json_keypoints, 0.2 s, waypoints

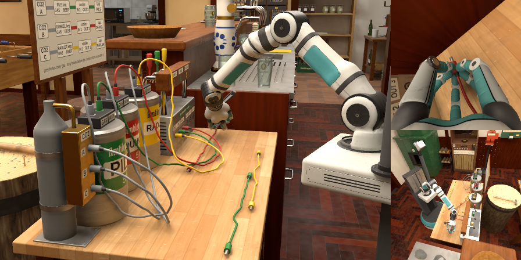R 711 -236 53, 25 -69 -68, -23 64 -73, 11, tips 0 -15 143, 12 -4 143, 9 10 142, -9 10 142, -13 -4 143. Base. Camera -281 1355 547, 56 -79 -27, -82 -58 0
{"arm": {"points": [681.1, -153.6, 134.7, 715.0, -246.0, 64.4, 707.8, -225.9, 41.4], "thumb": [0.0, -14.6, 142.7], "index": [12.3, -4.0, 142.6], "middle": [8.6, 10.0, 142.0], "ring": [-8.6, 10.2, 142.5], "little": [-12.5, -4.2, 142.6]}, "base": [0.0, 0.0, 0.000]}

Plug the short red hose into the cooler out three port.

{"arm": {"points": [681.5, -153.8, 151.4, 713.8, -242.5, 76.7, 709.2, -229.7, 62.1], "thumb": [0.0, -9.6, 140.4], "index": [0.3, 0.8, 134.6], "middle": [1.5, 2.2, 135.9], "ring": [-1.4, 1.4, 135.3], "little": [-1.4, 0.6, 135.6]}, "base": [0.1, 0.1, 0.000]}
